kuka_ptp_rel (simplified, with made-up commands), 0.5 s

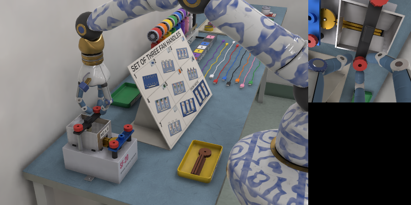R joints -3 50 -9 69 8 62 11, 642 -20 163, 0 -1 -100, 96 -29 0, 30, tips 0 -23 146, 20 11 147, -20 12 147. Torso joints 589. Base. Camera 122 797 714, 33 -81 -49, -92 -38 0

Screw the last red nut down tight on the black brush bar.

PTP_REL {A1 7.38, A2 -0.32, A3 13.42, A4 0.27, A5 -11.76, A6 -0.31, A7 -54.04}
